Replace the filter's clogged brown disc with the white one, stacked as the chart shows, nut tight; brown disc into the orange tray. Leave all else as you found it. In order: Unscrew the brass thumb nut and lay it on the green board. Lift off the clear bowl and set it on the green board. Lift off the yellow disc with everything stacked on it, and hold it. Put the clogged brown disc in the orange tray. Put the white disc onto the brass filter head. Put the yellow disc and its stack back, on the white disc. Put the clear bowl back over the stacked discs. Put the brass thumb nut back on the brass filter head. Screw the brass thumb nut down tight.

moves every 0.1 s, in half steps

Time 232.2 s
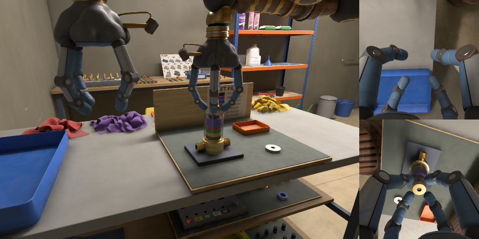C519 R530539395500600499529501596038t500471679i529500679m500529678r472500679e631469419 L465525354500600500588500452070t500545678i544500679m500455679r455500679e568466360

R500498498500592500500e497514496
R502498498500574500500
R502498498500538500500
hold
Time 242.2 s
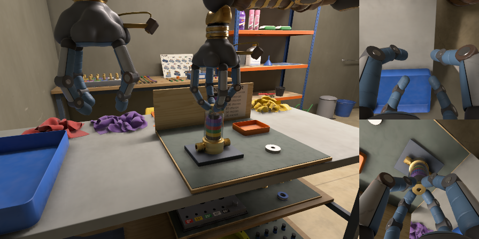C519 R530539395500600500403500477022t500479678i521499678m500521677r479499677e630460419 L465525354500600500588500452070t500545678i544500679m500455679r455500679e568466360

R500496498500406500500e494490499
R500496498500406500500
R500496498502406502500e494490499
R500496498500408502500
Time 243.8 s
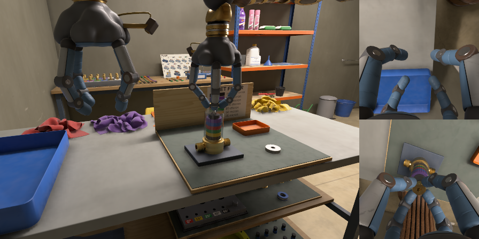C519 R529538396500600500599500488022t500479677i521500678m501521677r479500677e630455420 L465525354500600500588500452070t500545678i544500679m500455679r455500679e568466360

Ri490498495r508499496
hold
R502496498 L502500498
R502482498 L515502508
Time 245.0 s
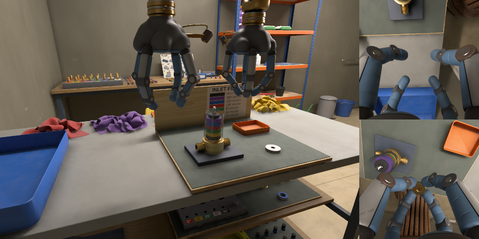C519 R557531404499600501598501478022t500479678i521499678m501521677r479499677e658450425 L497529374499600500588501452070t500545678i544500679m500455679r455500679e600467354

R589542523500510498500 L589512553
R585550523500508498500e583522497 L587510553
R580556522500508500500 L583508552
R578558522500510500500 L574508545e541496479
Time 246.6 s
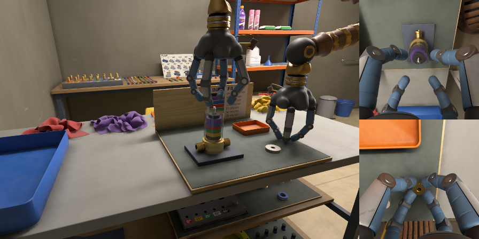C519 R598574416500600500588500453022t500479678i521499678m500521677r479499677e697473418 L530533395499600500588500452070t500545678i544500679m500455679r455500679e621469343

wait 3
L499498496
hold
R498496498 L497498496
hold
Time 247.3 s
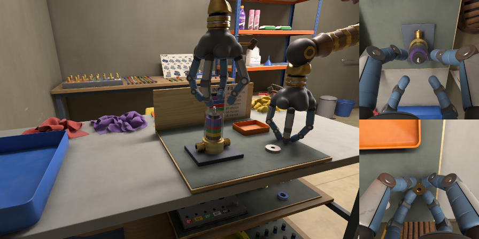C519 R598574416500600500588500452022t500479678i521499678m500521677r479499677e697473418 L530533395499600500588500452070t500545678i544500679m500455679r455500679e621469343

Rt500507496i490498494m500494497 L499498496
hold
hold
Rt500504498i494499497m500496498r505500497 L499516496
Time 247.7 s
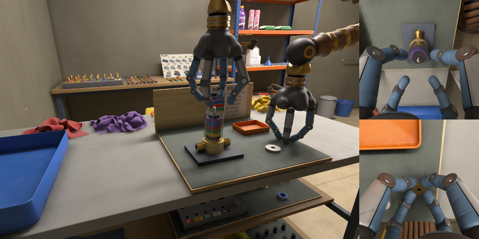C519 R598574416500600500588500452022t500480678i520499677m500521678r479499678e697473418 L530533395499600500588500452070t500545678i544500679m500455679r455500679e621469343

Rt500501500i499500500m500499500r501500500 L499534496
Rt500499500i501500500m500501500r499500500 L499546496e492518501
Rt500498500i501500500m500501500r499500500 L499548496
Rt500498500i502500500m500502500r498500500 L499538496
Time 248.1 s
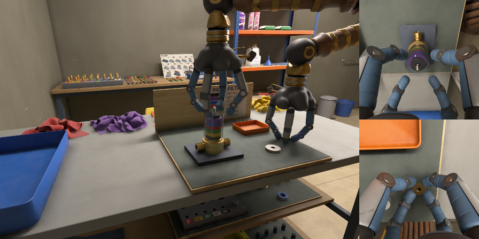C519 R598574416500600500588500452026t500478678i522500678m500523678r477500678e697473418 L530543395500600500588500452070t500545678i544500679m500455679r455500679e620473343

Rt500497500i502500500m500503500r497500500 L499526496
R499490496t500494500i506500500m500506500r494500500 L499516496
R499480496t500494500 L500510498
R499476496i505500501m500504501r496500501 L500504498
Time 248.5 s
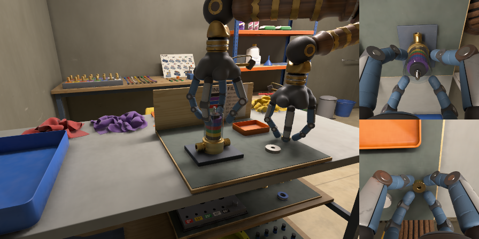C519 R598573416500600500588500452034t500473678i526500678m500527678r473500678e697472418 L530547395499600500588500452070t500545678i544500679m500455679r455500679e620476342

R500474498i503500501
R498464498
R497454496m500501500
R499456496i501500500
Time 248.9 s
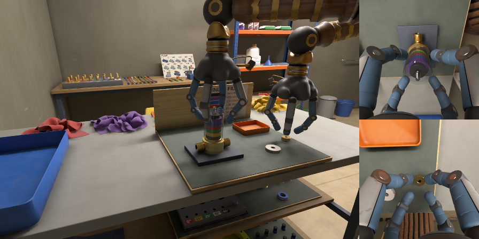C519 R598565416500600500588500452040t500470678i529500679m500530679r470500679e698468419 L530547395499600500588500452070t500545678i544500679m500455679r455500679e620476342

R499464496e501474504
R500476498e496484503
R500486498e498496500
R499494496e498500500
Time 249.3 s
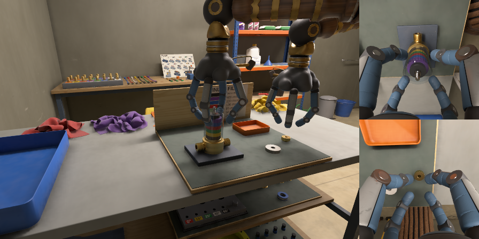C519 R598559416500600500588500452040t500470678i530500679m500530679r470500679e698464419 L530547395499600500588500452070t500545678i544500679m500455679r455500679e620476342

hold
hold
hold
R500498498500512500500 L499498496502500498500t500495500i494500500m500505500r505500500
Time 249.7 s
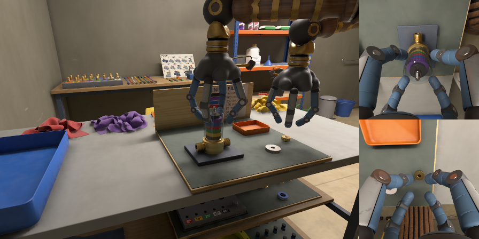C519 R598559416500600500588500452040t500470678i530500679m500530679r470500679e698464419 L530547395499600500588500452070t500545678i544500679m500455679r455500679e620476342

R500498498500528500500 Lt500490500i489500500m500511500r511500500
R500498498502542500500 Lt500489500i488500500m500512500r512500500
R500498498502552498500 Lt500489500i487500500m500512500r512500500
R499498496500556498500 Lt500497500i497500499m500503499r503500500
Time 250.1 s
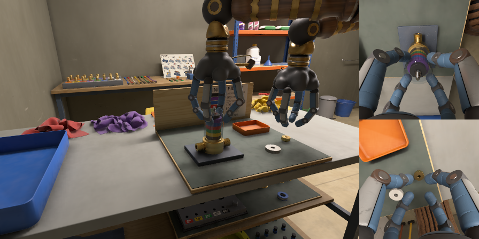C519 R598559416500600500570500428040t500470678i530500679m500530679r470500679e699467419 L530547395500600501588500452054t500535680i537500681m500462681r464500680e620475342

R499500496500556500500 L499498496t500498498i492500496m500507496r506500497
R500500498500558500500e501520496 L500486498t500495496i487500493m501512493r510500494
R500498498500558500500 L498470500t500492496i485500493m501515494r513500494
R499496496502556500500 L498458500i486499494m501513495r512499495
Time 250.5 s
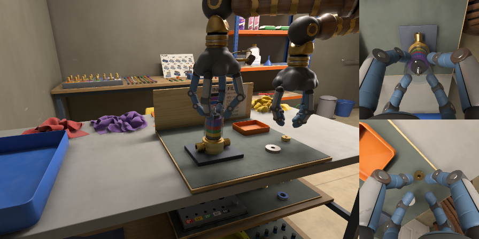C519 R598559416500600500526500404040t500470678i530500679m500530679r470499679e700471418 L529543395500600501588500452053t500536679i537501679m500463679r464501679e620474343

R499498496502556500500 L500450498
R499498496500556500500 L499432496e496462511
R499498496500558500500e501518496 L498416498e494450513
R500498498500558500500 L496404499e492448513
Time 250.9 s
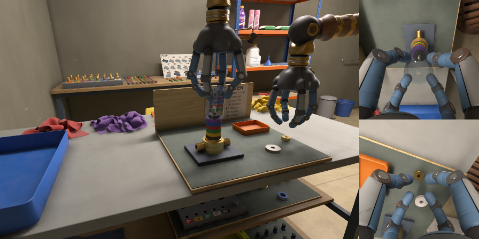C519 R598559416500600500488500401040t500470678i530500679m500530679r470500679e700476416 L529530395500600501588500452053t500535679i537500679m499463679r464500679e620466344

R500498498500556500500 L490402504e482450517
R500498498502556500500 L464430528e450460532
R497498496502556500500 L437464550e424472542
R498500498500558500500 L421490563
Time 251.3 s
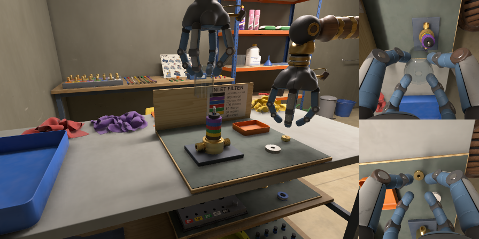C519 R598559416500600500442500419040t500470678i530500679m500530679r470500679e701480415 L520514403500600500588500452053t500535679i537500679m499463679r464500679e611457350

R498500498500558500500 L419502567
R500500498500556500500 L427524562
R501498496500556500500 L436544554e415512525
R501498496500556500500 L453570538
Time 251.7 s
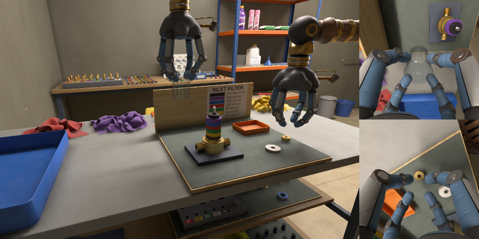C519 R598559416500600500415500447040t500470678i530500679m500530679r470500679e701486413 L505519416501600499588499452053t500535679i537500679m499463679r464500679e591457357

R499498496500556500500 L473590522
R499498496500558500500e495522493 L489600508
R499498496500558500500 L498596500
R499498496502556500500 L501582496502500500500e491540495
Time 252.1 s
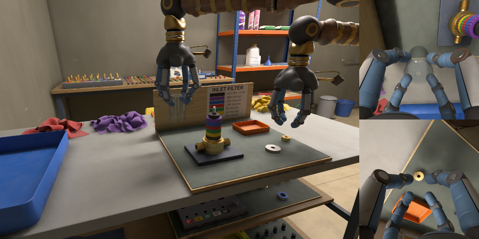C519 R598559416500600500401500489040t500470678i530500679m500530679r470499679e701492410 L502540420501600500588499452053t500535678i537500679m499463679r464500679e586468357

R500498498502556500500 L501568496e491532495
R500498498500558500500 L502550498e490526498
R500498498500556500500 L501538496
R499500496500544500500 L499530496
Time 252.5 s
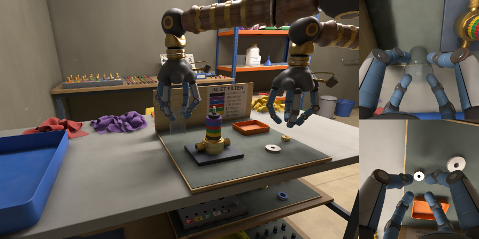C519 R598559416500600500407500536040t500470678i530500679m500530679r470500679e701498408 L502553419501600500588499452053t500535678i537500679m499463679r464500679e585474357

R499498496500530500500 L499528496
R499498496500516498500 L499526496
R500498498 L500524498
L500518498m502512496
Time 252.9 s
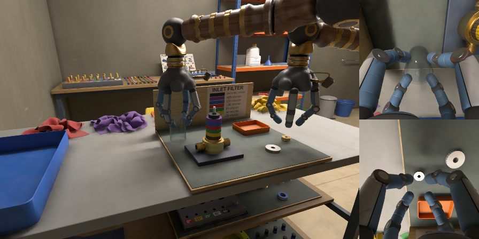C519 R598559416501600500411501546040t500470678i530500679m500530679r470500679e700501407 L502559420501600500588499452053t500535678i537500679m499463679r464500679e584477356

L499510496
L499504496
hold
hold
hold
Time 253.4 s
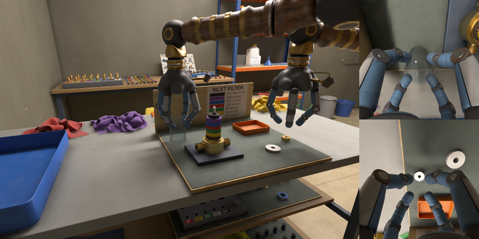C519 R598559416501600500411501546040t500470678i530500679m500530679r470500679e700501407 L502560419501600500588500452053t500535678i536500679m500463679r464500679e584478356

Lt500496499i493500498m501506498r506499498
L501502496500500502500t500501500i499500500m500501500r501500500
Li501500500m500499500r499500500
Lt500502500i501500500m500499500r498500500
L500500498t500502500i502500500m500498500r498500500
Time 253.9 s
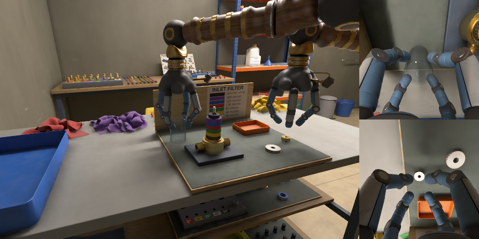C519 R598559416501600500411501546040t500470678i530500679m500530679r470500679e700501407 L502560419500600500588500452056t500537679i538500680m499461679r463500679e585479355

Lt500503500i503500500m500497500r497500500
L500486498t500507500i507500500m500494500r493500500
L499476496i506500499
L499472496i504500499e495484505
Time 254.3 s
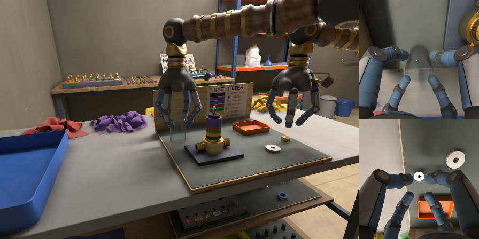C519 R598559416501600500411501546040t500470678i530500679m500530679r470500679e700501407 L502558419500600500588500452068t500544679i544500679m499456679r457500679e585478356

L499470496e493480507
L500462498
L500450498
L505430493
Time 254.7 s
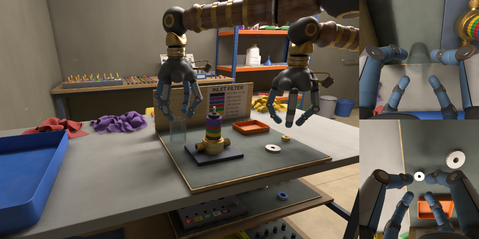C519 R598559416501600500411501546040t500470678i530500679m500530679r470500679e700501407 L502550419500600501588500452070t500545679i545500679m499455679r455500679e586473356

L514414484e517460503
L537422464e544464495
L560444444e570478483
L574472432e583496473
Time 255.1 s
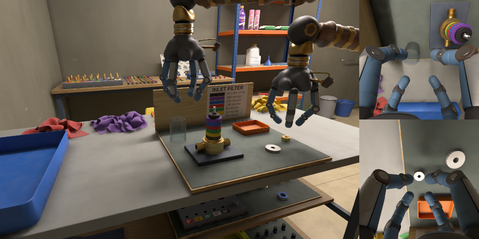C519 R598559416501600500411501546040t500470678i530500679m500530679r470500679e700500407 L508535414500600501588501452070t500545679i545500679m499455679r455500679e598466354

L574492432e582506467
L566502439
L555504449
L541504461
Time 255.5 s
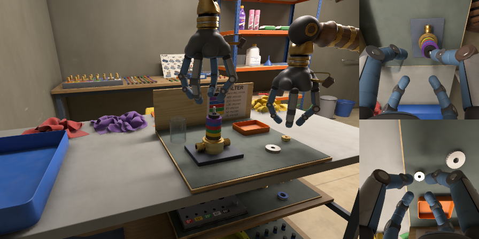C519 R598559416501600500411501546040t500470678i530500679m500530679r470500679e700500407 L523533401499600502588501452070t500545679i545500679m499455679r455500679e616467347

L528502471
L517502481
L510500486
hold
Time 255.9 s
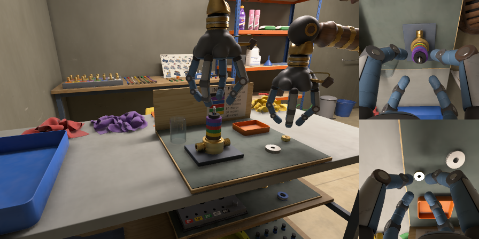C519 R598559416501600500411501546040t500470678i530500679m500530679r470500679e700500407 L529533395500600501588501452070t500545679i545500679m499455679r455500679e620468344

hold
hold
L500518498
L500542498498500498500e492516501
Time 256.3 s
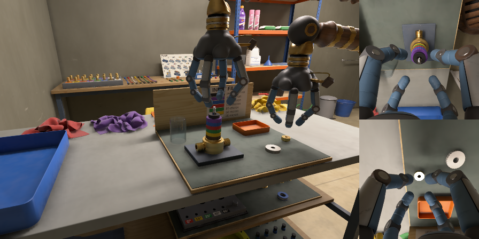C519 R598559416501600500411501546040t500470678i530500679m500530679r470500679e700500407 L529534395500600500588500452070t500545679i545500679m499455679r455500679e620469343

L499564496e492528499
L499576494e493540495
L499574496e495540493
L499560496e493532495
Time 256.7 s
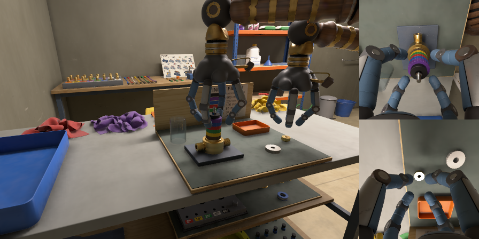C519 R598559416501600500411501546040t500470678i530500679m500530679r470500679e700500407 L529550395500600499588499452070t500545679i545500679m499455679r455500679e619476343

L499546496e495526495
L499532496e495520497
L499520496e496512499
L500512498e496506501
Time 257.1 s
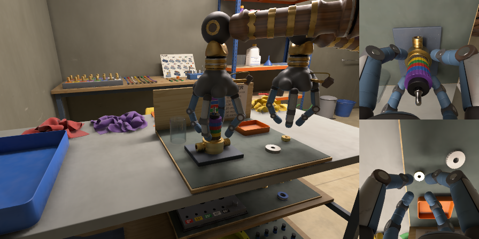C519 R598559416501600500411501546040t500470678i530500679m500530679r470500679e700501407 L529559395500600499588499452070t500545679i545500679m499455679r455500679e618481342

hold
hold
hold
L499498496502500502500t500495500i495500500m501507499r507500499
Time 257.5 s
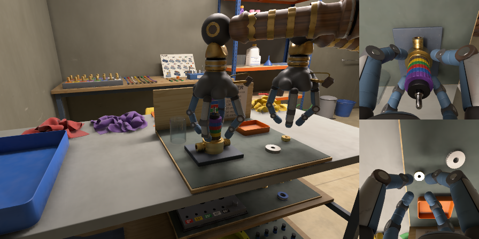C519 R598559416501600500411501546040t500470678i530500679m500530679r470500679e700501407 L530559395500600499588499452070t500545679i545500679m499455679r455500679e618481342

Lt500489500i489500500m501513499r512500499
Lt500488500i488500500m500513500r513500500
Lt500488500i488500500m500512500r512500500
Lt500488500i488500500m500512500r512500500
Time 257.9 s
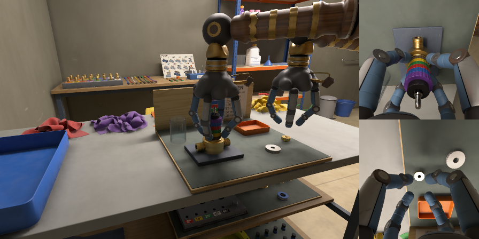C519 R598559416501600500411501546040t500470678i530500679m500530679r470500679e700501407 L530559395500600500588500452044t500532679i533500679m500468679r468500679e619481341

Lt500491500i488500500m500503500r512500500
Lt500498498i496500498m500505497r503500498
Lt500495495i492500494m500510494r508500494
Lt500494495i490500493m500513493r509500493
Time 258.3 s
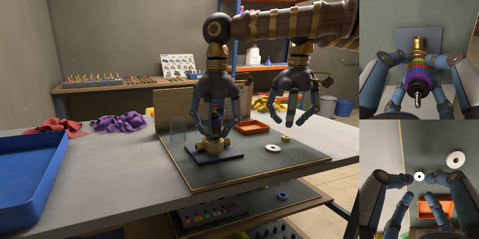C519 R598559416501600500411501546040t500470678i530500679m500530679r470500679e700501407 L530559395500600500588500452042t500530679i531500680m500469680r470500680e619481341

Li491500495m500511495
Lm501510496r508499496
hold
Rt500496500i503500500m500503500r496500500 L500496498
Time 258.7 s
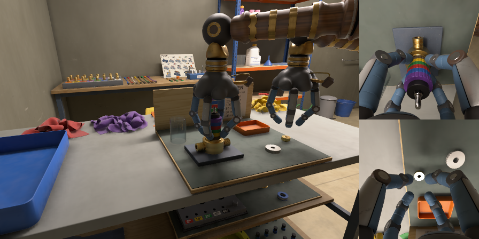C519 R598559416501600500411501546040t500470678i530500679m500530679r470500679e700501407 L529559395500600500588500452041t500530679i531500679m500470679r471501678e619481341

Rt500491500i509500500m500509500r491500500 L500484498
Rt500490500i510500500m500510500r490500500 L499468496
L499458496
R499494496 L500454498
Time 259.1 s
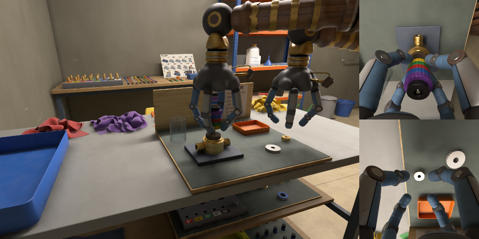C519 R598559416501600500411501546060t500460678i540500679m500540679r461500679e700501407 L529553395500600500588501452041t500530679i531500679m500470679r471501678e620479341

R499478496500500502500e501486506 L500446498
R497456496e503454522 L499434496
R489430496e493430535 L497418494e498454512
R478412491e477432536 L493410493e494450515
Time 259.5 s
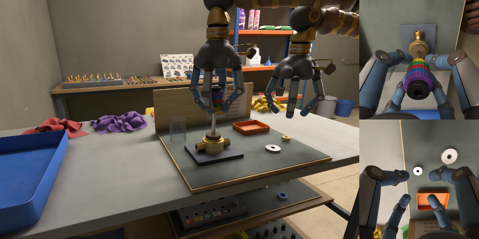C519 R597550416500600500411500546061t500460678i540500679m500540679r460499679e700492411 L529539395500600500588501452041t500530679i531500679m500470679r471501678e620471343

R457412484e458418543 L468428475e481464519
R436424476500500500500e436422542 L440456453500500498500e464482526
R415444471e412454534 L420480441e453496525
R402468469e398482524 L416496438e445504527
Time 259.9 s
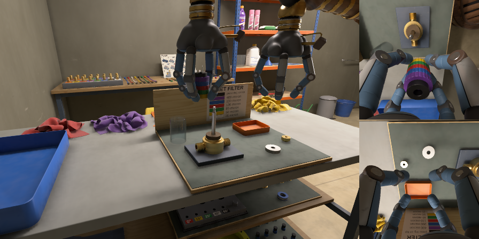C519 R581533411500600500411500546061t500460678i540500679m500540679r460500679e686477420 L516528385500600501588500452041t500530679i531500679m500470679r471501678e614466347

R398486467e395494514 L415502436e443508527
R397496465e394498508 L417500436e439508526
R397500465e395498502 L419498436e435504526
R397500465e396498496 L419500434e429508525
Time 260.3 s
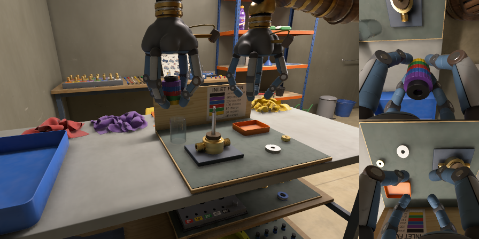C519 R558532404500600500411500546061t500460678i540500679m500540679r460500679e661475422 L497529372501600501588500452041t500530679i531500679m500470679r471501678e601467353

R399500465e398498492 L417500434e424508522
R404500466e403498487 L415502436e420508520
R417500470e417496485 L420500440e420506518
R432500476e433496484 L424500441e424504516
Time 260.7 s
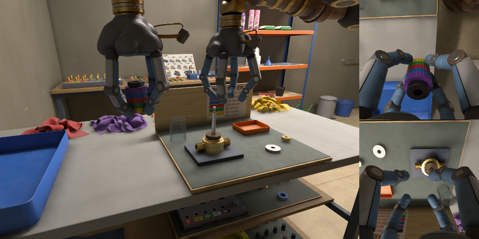C519 R537533398501600500411501546061t500460678i540500679m500540679r460500679e640473420 L479529358501600500588500452041t500530679i531500679m500470679r471501678e584468358

R449500482 L436500449
R464500487 L449498457
R478498491 L463498467
R489498494 L472498478
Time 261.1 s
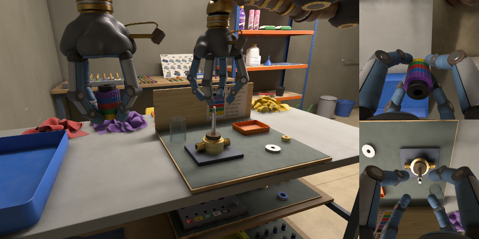C519 R530533396500600500411500546061t500460678i540500679m500540679r460500679e631473418 L468530350501600500588499452041t500530679i531500679m500470679r471501678e571469360

R495498497 L484498486
L490498489
Lt500494498m502510496r508498497
hold
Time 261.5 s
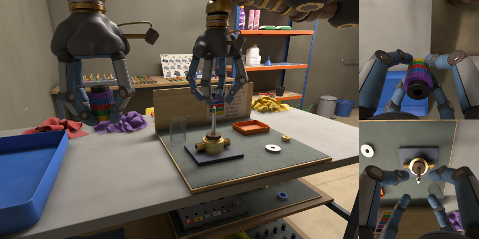C519 R529533395500600500411500546061t500460678i540500679m500540679r460500679e630473417 L466530348501600500588500452041t500530679i531501679m500470679r471500679e568469360

hold
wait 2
R502500498
L502498500
hold
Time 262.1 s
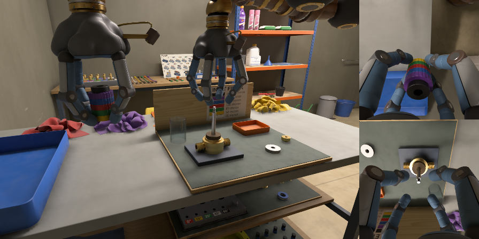C519 R529533395500600500411500546061t500460678i540500679m500540679r460500679e631473417 L466530349500600500588500452041t500530679i532501679m501469679r471500679e569469360

R502498498
hold
R502500498
R502518498
R502538498 Lt500494497i490498496m500510496r507500497
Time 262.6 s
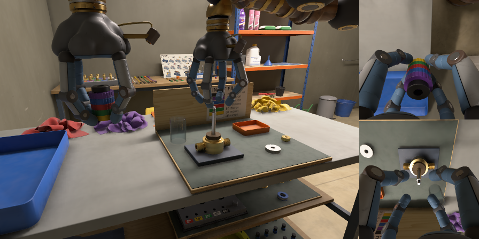C519 R530536395500600500411500546061t500460678i540500679m500540679r460500679e631474417 L466530349500600500588500452041t500530679i532501679m501469679r471500679e569469360

R502562498e503530493
R502580500500500500500e498536490
R500580498e500542488
R500568498e498536488
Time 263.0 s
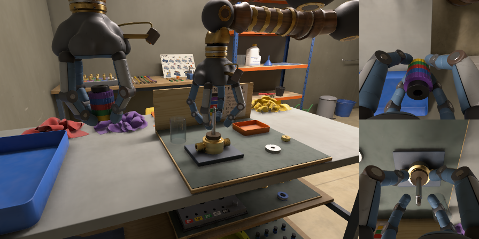C519 R529553396500600500411500546061t500460678i540500679m500540679r460500679e632482415 L466530349500600500588500452041t500530678i531500679m500469679r470500679e569469360

R501552496e501526492
R502536498
R502522498
R502512498
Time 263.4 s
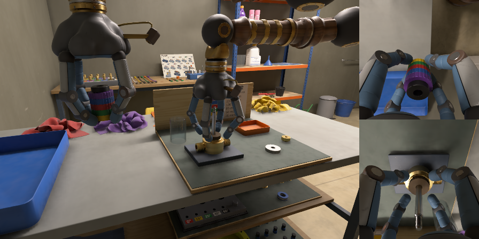C519 R530560395500600500411500546061t500460678i540500679m500540679r460500679e632486414 L466530349500600500588500452041t500530678i531500679m500469679r470500679e569469360

R502504498
Li491500496m502510496r508498497
R500498498
hold
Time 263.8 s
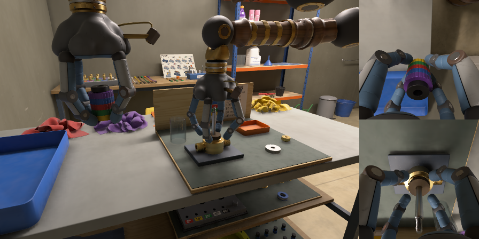C519 R530561395500600500411500546061t500460678i540500679m500540679r460500679e632487414 L466530349500600500588500452041t500530678i531500679m500469679r470500679e569469360

Rt500501500i498500500m500498500r502500500
Rt500507500i493500500m500493500r508500500
Rt500511500i489500500m500489500r512500500
Rt500511500i488500500m500488500r512500500
